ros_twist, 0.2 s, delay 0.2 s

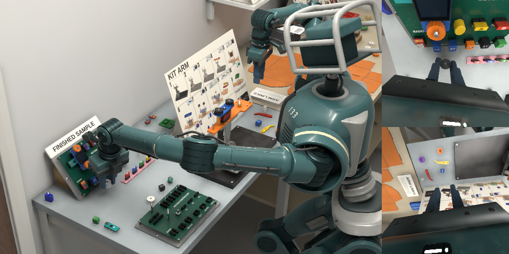R 263 -258 1001, 0 -1 -100, 23 97 -1, 25. L 634 217 846, 18 -13 -98, -57 -82 1, 24. Base. Camera 60 1492 1935, 20 -81 -54, -97 -24 0

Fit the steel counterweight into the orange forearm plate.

right_twist: {linear: {x: 0.000, y: 0.000, z: 0.000}, angular: {x: 0.00, y: 0.00, z: 0.00}}
right_gripper: {position: 0.025}
left_twist: {linear: {x: -0.190, y: -0.090, z: 0.170}, angular: {x: 0.04, y: 0.01, z: -0.53}}
left_gripper: {position: 0.013}
cmd_vel: {linear: {x: 0.000, y: 0.000}, angular: {z: 0.00}}
